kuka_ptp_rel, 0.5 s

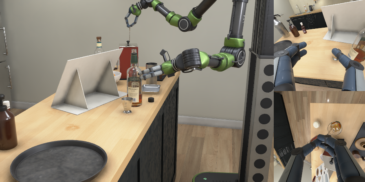R joints 35 37 84 36 -66 147, 712 -542 1254, 42 1 -91, -91 -2 -42, 0, tips 0 -4 144, 12 3 146, -12 3 146. L joints 51 0 103 67 -99 11, 524 449 1128, 94 0 -33, -9 -96 -26, 68, tips 0 43 145, 12 -42 147, -12 -42 146. Torso joints 814. Base. Camera 413 1875 1491, 10 -95 -29, -100 -10 -1

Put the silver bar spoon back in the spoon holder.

R: PTP_REL {A1 0.57, A2 -0.63, A3 1.20, A4 0.35, A5 -0.72, A6 -0.06}
L: PTP_REL {A1 0.05, A2 -0.10, A3 0.19, A4 0.03, A5 -0.06, A6 0.03}
L: GRIP(67.8)
